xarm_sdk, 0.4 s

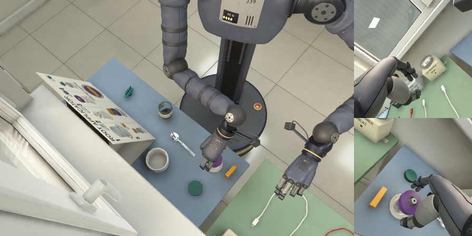R 479 41 65, 0 0 -100, 90 -43 0, 76, tips 15 1 124, 24 92 125, 6 92 125, -10 41 63, -21 38 57. L 549 279 173, 53 -5 -85, -76 41 -50, 26, tips 14 -26 124, 23 -67 125, 6 -67 125, -10 -40 66, -21 -39 60. Base. Camera 809 60 1144, -38 -17 -91, -31 95 -5
right.set_servo_cartesian([479.1, 41.3, 65.0, 179.9, -0.2, 64.5])
right.set_gripper_position(676)
right.move_thumb(15.1, 1.0, 124.4)
right.move_index(23.9, 92.4, 125.4)
right.move_middle(6.3, 92.4, 125.4)
right.move_ring(-9.7, 41.0, 62.6)
right.move_little(-21.1, 38.5, 56.9)
left.set_servo_cartesian([548.6, 279.4, 172.6, -149.3, 10.6, -112.2])
left.set_gripper_position(228)
left.move_thumb(14.4, -26.2, 123.9)
left.move_index(23.4, -66.8, 125.3)
left.move_middle(6.3, -67.1, 125.2)
left.move_ring(-10.0, -40.4, 66.1)
left.move_little(-21.5, -38.6, 59.7)
base.move(0.0, 0.0, 0.0)

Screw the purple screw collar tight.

right.set_servo_cartesian([479.2, 41.4, 66.8, 179.9, -0.2, 64.5])
right.set_gripper_position(677)
right.move_thumb(15.3, 1.5, 124.4)
right.move_index(24.0, 92.6, 125.3)
right.move_middle(6.2, 92.6, 125.5)
right.move_ring(-9.7, 40.9, 65.7)
right.move_little(-20.9, 39.4, 59.5)
left.set_servo_cartesian([548.6, 279.4, 172.5, -149.3, 10.6, -112.2])
left.set_gripper_position(229)
left.move_thumb(14.5, -26.0, 124.0)
left.move_index(23.4, -66.9, 125.3)
left.move_ring(-10.1, -40.3, 65.4)
left.move_little(-21.3, -38.6, 59.7)
